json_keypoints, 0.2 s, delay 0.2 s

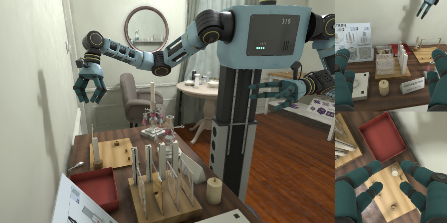R 95 -692 1103, 37 -9 -92, -27 -96 -2, 26, tips 19 -21 132, 19 21 131, -19 21 131, -19 -21 131. L 266 -98 1137, 7 -98 -17, -100 -8 0, 112, tips 19 66 131, 19 -66 131, -19 -66 131, -19 66 131. Base. Camera 863 -502 1306, -94 13 -32, 14 99 0
{"right": {"points": [50.1, -680.8, 1213.9, 100.8, -669.5, 1103.3, 88.3, -713.6, 1102.5], "thumb": [18.6, -20.8, 131.7], "index": [18.6, 21.2, 131.3], "middle": [-18.6, 21.3, 131.3], "ring": [-18.6, -21.1, 131.3]}, "left": {"points": [256.9, 19.7, 1157.6, 200.1, -103.1, 1136.6, 331.4, -93.2, 1136.7], "thumb": [18.8, 65.5, 130.8], "index": [18.6, -66.2, 131.0], "middle": [-18.6, -66.1, 130.9], "ring": [-18.6, 65.9, 130.9]}, "base": [0.0, 0.0, 0.000]}

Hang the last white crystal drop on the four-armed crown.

{"right": {"points": [21.8, -752.5, 1225.5, 60.3, -748.3, 1109.6, 37.6, -788.1, 1109.7], "middle": [-18.6, 20.6, 131.2], "ring": [-18.6, -20.7, 131.2]}, "left": {"points": [256.9, 19.7, 1157.5, 200.2, -103.1, 1136.6, 331.5, -93.2, 1136.6], "thumb": [18.8, 65.8, 130.7], "index": [18.6, -66.2, 131.1], "middle": [-18.6, -65.6, 130.9], "ring": [-18.6, 65.8, 131.0]}}
